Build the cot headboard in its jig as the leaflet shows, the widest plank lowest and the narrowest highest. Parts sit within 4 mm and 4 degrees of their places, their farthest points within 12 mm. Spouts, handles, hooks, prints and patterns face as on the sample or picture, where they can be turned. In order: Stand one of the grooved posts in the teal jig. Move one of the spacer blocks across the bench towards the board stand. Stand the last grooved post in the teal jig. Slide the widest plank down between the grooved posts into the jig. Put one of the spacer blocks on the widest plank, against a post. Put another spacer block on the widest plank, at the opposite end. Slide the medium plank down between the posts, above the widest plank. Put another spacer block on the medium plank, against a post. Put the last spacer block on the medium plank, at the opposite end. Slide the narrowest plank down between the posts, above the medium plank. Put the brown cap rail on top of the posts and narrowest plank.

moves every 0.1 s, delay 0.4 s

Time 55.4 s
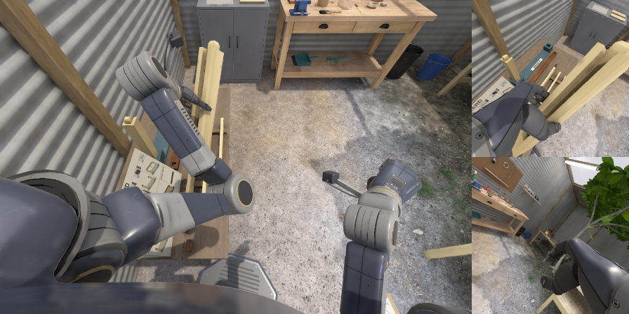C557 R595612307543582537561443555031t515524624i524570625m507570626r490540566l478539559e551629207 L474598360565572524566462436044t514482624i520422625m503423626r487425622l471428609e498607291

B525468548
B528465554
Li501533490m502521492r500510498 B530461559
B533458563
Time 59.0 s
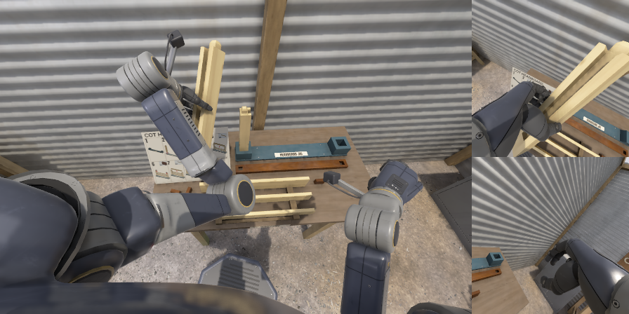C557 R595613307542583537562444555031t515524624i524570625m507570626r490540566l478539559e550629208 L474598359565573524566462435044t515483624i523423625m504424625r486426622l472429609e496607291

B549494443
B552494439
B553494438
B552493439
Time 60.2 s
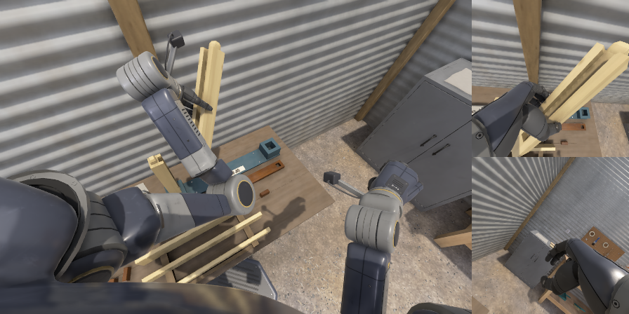C557 R595613306542583537562444555031t515524624i524570625m507570626r490540566l478539559e549629205 L474598359564573524566462436044t516483624i520423625m503424625r486426622l472429609e494607288

Lt503447476r502509498l499500500
hold
hold
hold
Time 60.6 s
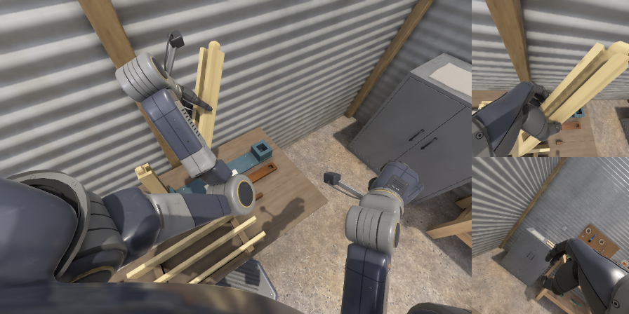C557 R595613306542583537562444555031t515524624i524570625m507570626r490540566l478539559e549629206 L474598359564573524566462435044t516483624i520423625m503424625r486426622l472429609e496607290

hold
hold
hold
R499500498 L499499497
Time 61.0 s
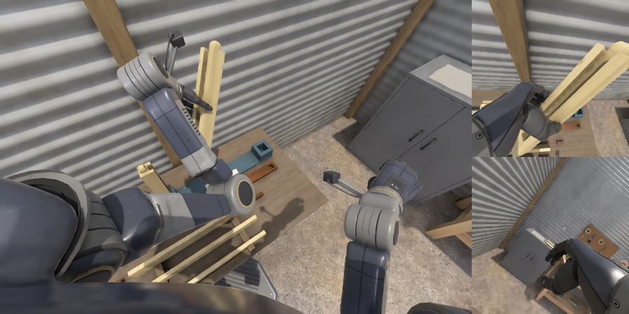C557 R595613307542583537562444555031t515524624i524570625m507570626r490540566l478539559e550629208 L474598360565573524566462435044t515483624i520423625m503424625r487426622l471429609e496607291

R500503499e500504502 L499502499e500502501
R500507500e500509502 L500506500e500506502
R500511500e501513502 L500510500e500511502
R500515499e501517502 L499514499e500515501
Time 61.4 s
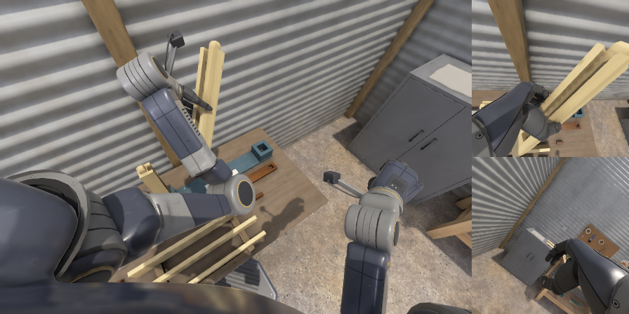C557 R595613307542583537562444555031t515524624i524570625m507570626r490540566l478539559e550629208 L474598360565573524566462435044t515483624i520423625m503424625r487426622l471429609e496607291

R499519498e500520501 L499518498l501500500e500519501
R499522498e499521499 L499521497e500522499
R499525498e499520497 L499524498e499523497
R499524498e500520498 L499523499l500502500e499522498
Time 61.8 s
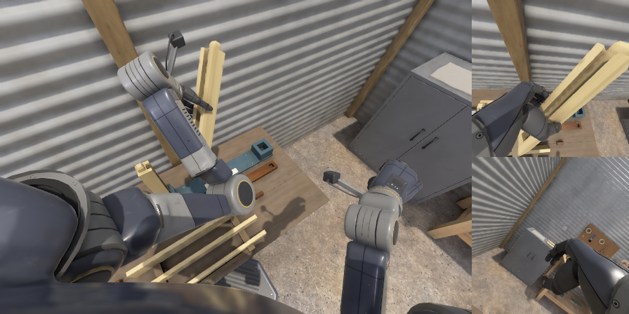C557 R595613307542583537562444555031t515524624i524570625m507570626r490540566l478539559e550629208 L474599360565573524566462435044t515483624i520423625m503424625r487426622l471429609e496607291

R500521499e500521501 L499520499e500521500
R500519499e500521502 L500518499e500519501
R499520499e500520501 L499519498l501500500e500519501
R499519498e501520501 L499518498e500519501
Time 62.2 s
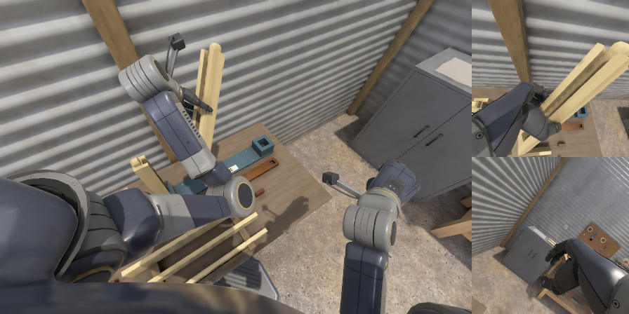C557 R595615307542583537562444555031t515524624i524570625m507570626r490540566l478539559e549629206 L474600360565573524566462435044t515483624i520423625m503424625r487426622l472429609e496608290

R500519498e500521501 L499518498e500519501
R500519499e500521502 L499517499l500502500e500519502
R499520499e500521501 L499519499e500519501
R499519499e500521502 L500519499e500519501
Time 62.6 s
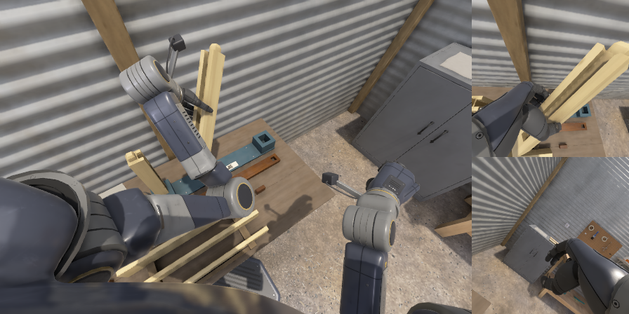C557 R595615307542583537562444555031t515524624i524570625m507570626r490540566l478539559e549629206 L474600360565573524566462435044t515483624i520423625m503424625r487426622l473429609e496608289

R500520498e500521501 L500519498l499500500e500520500
R500519498e501521501 L499518498e500519501
R499520499e500521501 L499519498e500520501
R499519499e500521502 L499518499e500519501
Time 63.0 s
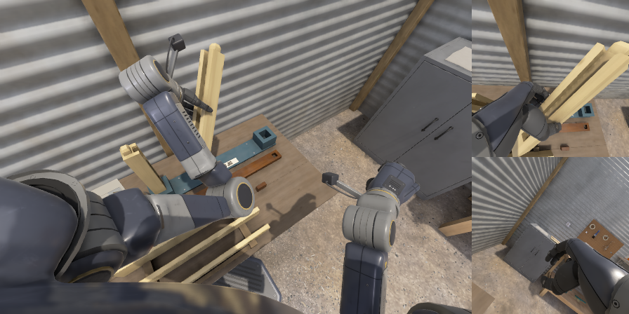C557 R595615307542583537562444555031t515524624i524570625m507570626r490540566l478539559e549629206 L474600360565573524566462435044t515483624i520423625m503424625r487426622l472429609e496608290

R500520499e500520501 L499519499e500520501
R500519499e501520501 L499518499e500519501
R500520499e500520501 L500518499e500519501
R499519499e500520501 L500518498e500519501
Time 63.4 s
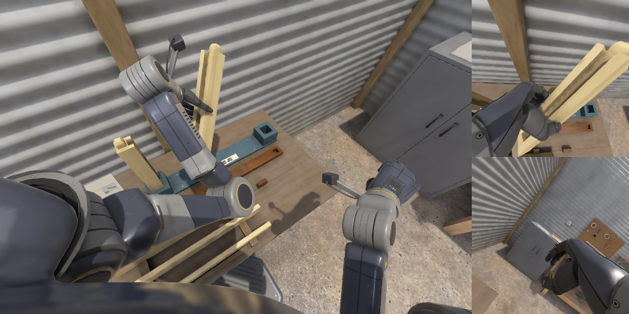C557 R595615307542583537562444555031t515524624i524570625m507570626r490540566l478539559e549628206 L474600360565573524566462435044t515483624i520423625m503424625r487426622l472429609e496607290

R499519498e500520501 L499518498e500519501
R499518498e500521502 L499517499e501518502
R500519499e500521503 L499518499e501519502
R500520499e501521502 L499519499e500520501
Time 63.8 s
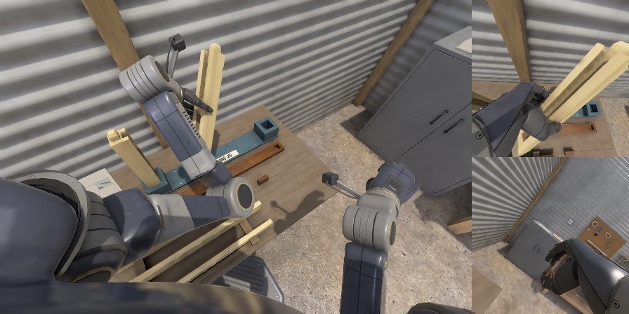C557 R595615307542583537562444555031t515524624i524570625m507570626r490540566l478539559e549629206 L474600360565573524566462435044t515483624i520423625m503424625r487426622l472429609e496608289

R500521499e501521501 L499520499e500520500
R500520499e500521501 L500519499e500520501
R500518499e500521503 L500517498e500519502
R499514499e501522506 L499513498e501516505
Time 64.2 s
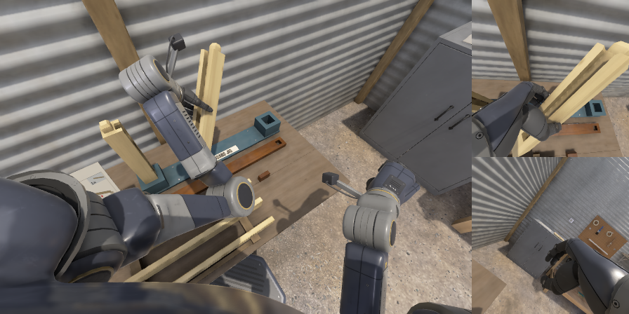C557 R595615307542583537562444555031t515524624i524570625m507570626r490540566l478539559e549629207 L474600360565573524566462435044t515483624i520423625m503424625r487426622l472429609e496608290

R499510499e501518506 L499509499e501512505
R500505499e501510503 L500505499t503447476r500509498l501500500e501507502
hold
hold
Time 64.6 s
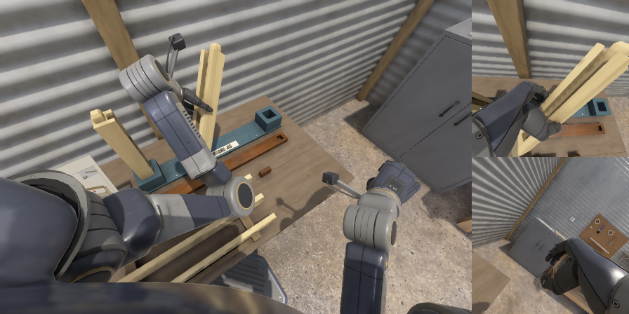C557 R595614307542583537562444555031t515524624i524570625m507570626r490540566l478539559e550629207 L474599360564573524566462435044t515483624i520423625m503424625r487426622l472429609e496607290

Ll500503500
R499501499 L499499499
hold
L503499500l500499500
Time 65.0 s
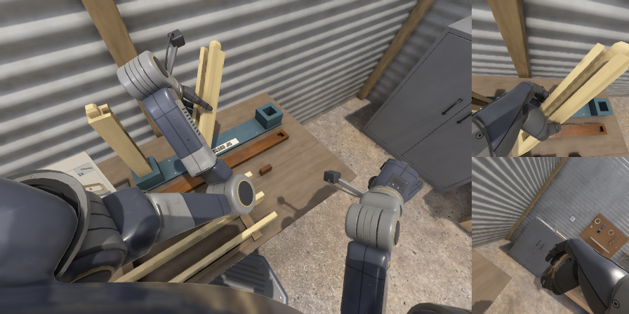C557 R595613307542583537562444555031t515524624i524570625m507570626r490540566l478539559e550630208 L474598360565573524566462435044t515483624i520423625m503424625r486426622l472428609e496607291

L515498501503501498500
L528497503507503497500
L541496505509504496500l500502500
L549496506510504496500
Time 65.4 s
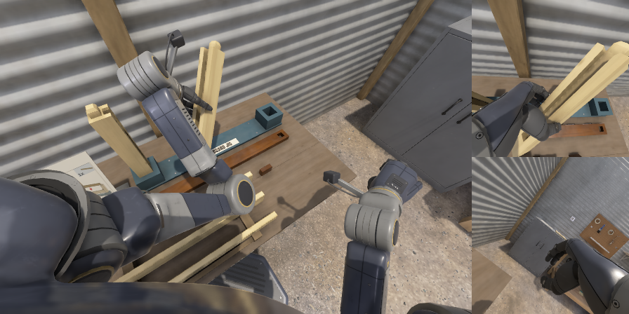C557 R595613307542583537562444555031t515524624i524570625m507570626r490540566l478539559e550629208 L474598360565573524566462436044t515483624i520423625m503424625r486426622l472429609e496607291

L552496508511504495500
L551497510512505494500l501500500
L550498513512505494500
L548499519513505494500
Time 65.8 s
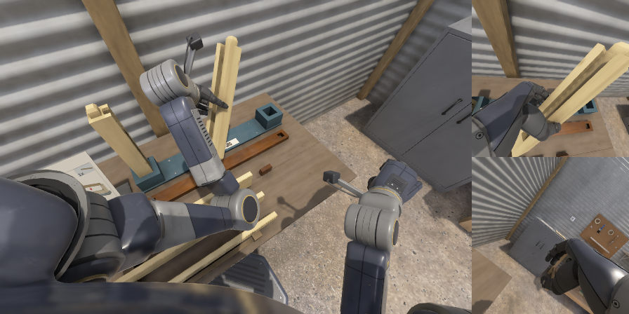C557 R595613307542583537562444555031t515524624i524570625m507570626r490540566l478539559e550629208 L492597363570566529561467428044t515483624i520423625m503424625r486426622l472429610e499610280

L544501526514505494500l500503499
L539503532514505494500e498502500
L533505539514505493500e498499509
L526507545514505493500l499500500e496498518
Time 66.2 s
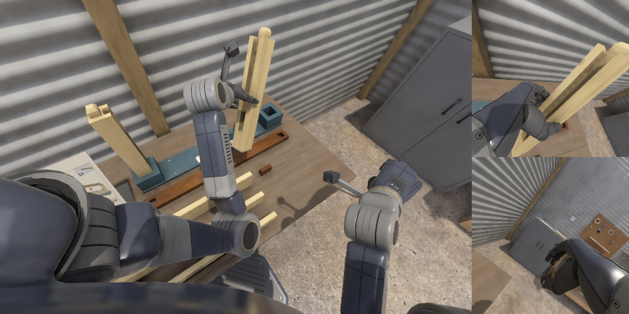C557 R595613307542583537562444555031t515524624i524570625m507570626r490540566l478539559e550630208 L515596370577554534552477418044t514483624i520423625m503424625r486426622l473428610e498614271

L518509549514505494500e493497526
L511509549513505494500
L504508546511504495500
L499507539509502496500
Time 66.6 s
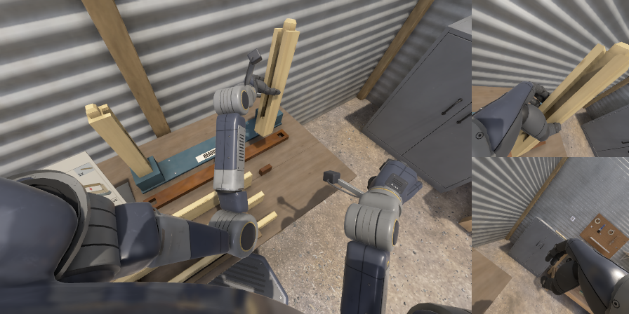C557 R595613307542583537562444555031t515524624i524570625m507570626r490540566l478539559e550629208 L531599387585539536543489410044t514483624i520423625m503424625r486426622l472429609e497614275

L497505528507501497500
L497502518
hold
L497497501501500500500
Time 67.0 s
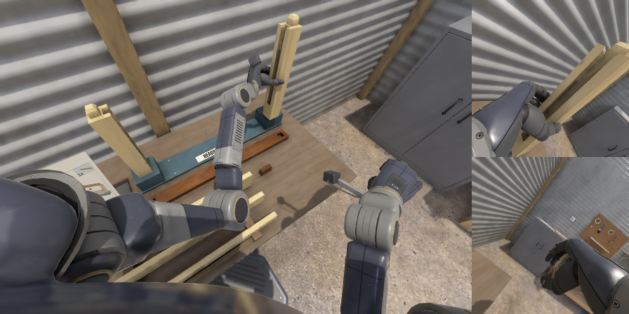C557 R595613307542583537562444555031t515524624i524570625m507570626r490540566l478539559e550629208 L535603406590527535536501407044t514483624i520423625m503424625r486426622l471429609e491612288

hold
L498498500
hold
L499499499501499500500
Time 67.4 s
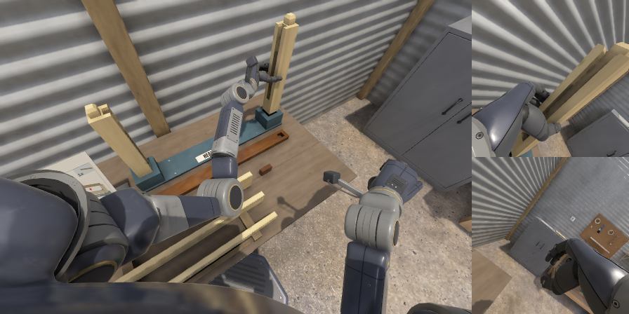C557 R595613307542583537562444555031t515524624i524570625m507570626r490540566l478539559e550629208 L535604411590525535536504407044t514483624i520423625m503424625r486426622l471429609e489611292

L499502498501498499500
L499506498501498499500
L499510499
L499514499
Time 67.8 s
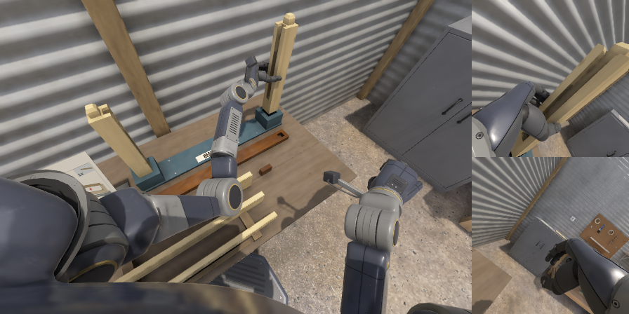C557 R595613307542583537562444555031t515524624i524570625m507570626r490540566l478539559e550629208 L535604411590525536536504407044t514483624i520423625m503424625r486426622l471429609e489611292

L499522499
L499528499
L499524499
L499517499
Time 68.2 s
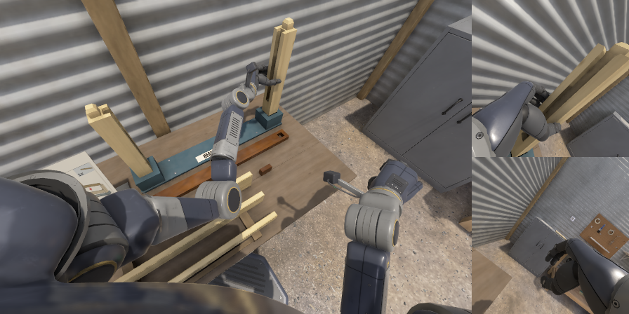C557 R595613307542583537562444555031t515524624i524570625m507570626r490540566l478539559e550629208 L535609411589524538538505408044t514483624i520423625m503424625r486426622l471429609e488613291

L499512499
L499507499
L499503499
hold
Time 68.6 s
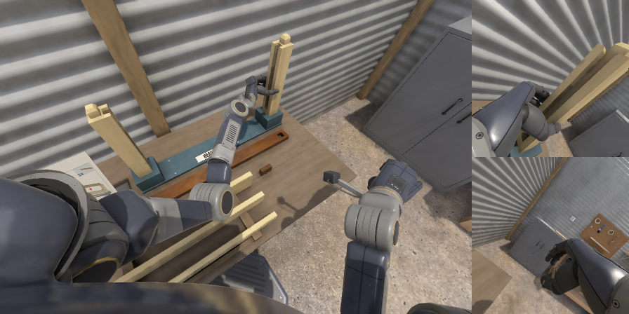C557 R595613307542583537562444555031t515524624i524570625m507570626r490540566l478539559e550629208 L535620411589524538538505408044t514483624i520423625m503424625r486426622l471429609e483616291

hold
Ri500501500
Rt499495501i500507501m500504500r500499502
Rt499483502i499519502m499514501r499499517l501497508
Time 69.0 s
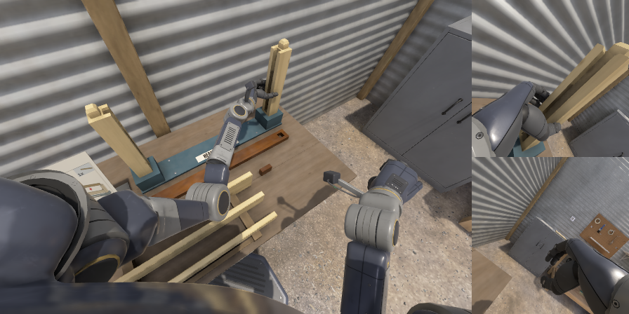C557 R595613307542583537562444555031t515524624i524570625m507570626r490540566l478539559e550629208 L535622411589524538538505408044t514483624i520423625m503424625r486426622l471429609e481616291

Rt500472500i498528500m498526501r497518545l500503531
Rt500471498i497526498m498528500r497553552l496530547
Rt501480497i498517497m498522498r498558535l493565533
Rr500543509l494555512
Rt500497499r501522498l497530496
Rr500511498l499511495
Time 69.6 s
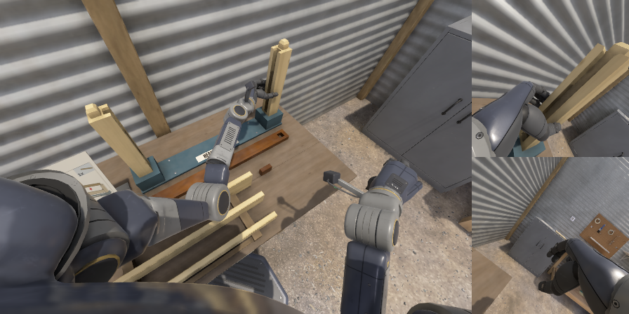C557 R595613307542583537562444555075t515502626i523594627m505590627r489546601l478537582e550630208 L535622411589524538538505408044t514483624i520423625m503424625r486426622l471429609e482616291

Rr500506499 Lt502463489i500522495m501513497r501506499l499500500
Rl499505497 Lt500491499i500505500m500503500r500501500l499500500
Lt500501500i500499500m500499500r500499500l500499500
Lt500502500i500497500m500498500r500497500l501497500
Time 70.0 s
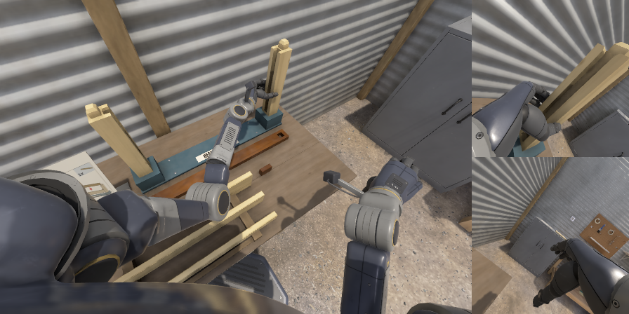C557 R595613307542583537562444555096t515488623i521605624m504606625r488603622l473598606e550630208 L535622411589524538538505408044t514483624i520423625m503424625r486426622l471429609e482616291

Lt500502500i500496500m500496500r500496500l501496500
Lt500504499i500495500m500495500r500495500l500493500
Lt500507499i500495500m500494500r500494500l501492500
Lt500503500i500499500m501497500r501496500
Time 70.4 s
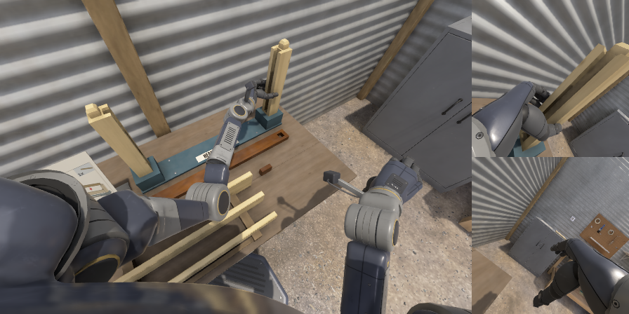C557 R595613307542583537562444555096t515488623i521605624m504606625r488606622l472602604e550630208 L535622411589524538538505408047t515485625i520422626m503424625r486425622l471428609e482616291

L496498497t500504500i500497500m501496500r501494500l501493500
L487495491t500501501i500498500
L475491484t500493500i501506500m500505500r500505500l500505500
L464486479t500490500i501511500m500511500r500509500l500506500
